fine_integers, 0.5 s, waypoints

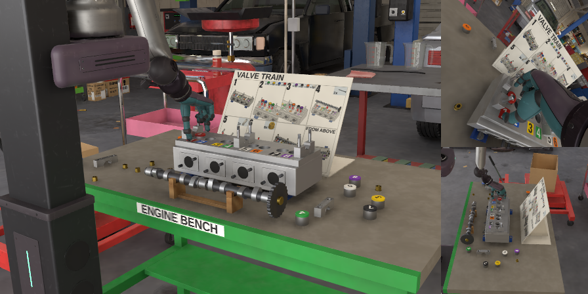R 460 33 129, 11 -10 -99, 99 0 11, 49, tips 15 1 123, 15 86 126, 6 44 72, -10 41 63, -22 40 57. Base. Camera -714 -904 499, 78 57 -27, 58 -81 -3
46049,3300,12873,21238,21079,97,4876,1494,101,12342,1464,8587,12564,633,4367,7189,-984,4056,6326,-2194,4027,5659,0,0,0

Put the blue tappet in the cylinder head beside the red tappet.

44810,6182,20347,20361,22089,235,4260,1465,771,12450,1470,8653,12542,632,4378,7417,-981,4064,6640,-2179,4000,5888,-16,4,1
